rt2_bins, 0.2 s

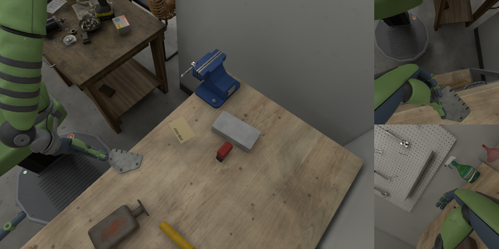R 601 18 224, 31 95 -2, 95 -31 -2, 118, tips 15 -28 141, 23 110 144, 6 110 144. L 458 247 45, 74 43 -52, 55 6 83, 26, tips 15 -20 147, 23 -61 144, 6 -62 144. Camera 839 259 748, -32 34 -88, 73 68 0

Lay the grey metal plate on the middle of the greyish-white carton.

0 128 128 128 128 128 128 0 128 128 128 128 128 128 128 128 128 123 126 118 112 116 159 200 128 128 128 128 128 128 128 128 128
